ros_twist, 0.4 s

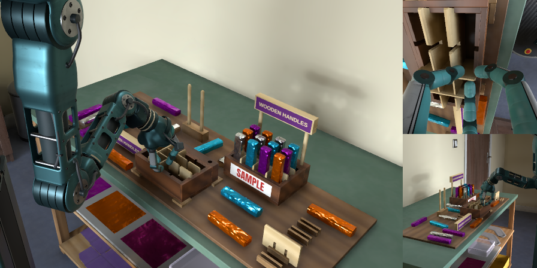R 305 215 96, 15 14 -98, -99 0 -15, 20, tips 0 -18 152, 15 9 151, -16 10 152. Base. Camera 141 -757 834, 23 81 -55, 97 -26 2

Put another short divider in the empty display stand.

twist: {linear: {x: -0.007, y: -0.003, z: 0.042}, angular: {x: 0.00, y: 0.00, z: 0.00}}
gripper: {position: 0.024}
thumb: {thumb_x: 0.000, thumb_y: 0.000, thumb_z: 0.001}
index: {index_x: -0.006, index_y: -0.004, index_z: -0.001}
middle: {middle_x: 0.000, middle_y: 0.000, middle_z: 0.000}
cmd_vel: {linear: {x: 0.000, y: 0.000}, angular: {z: 0.000}}
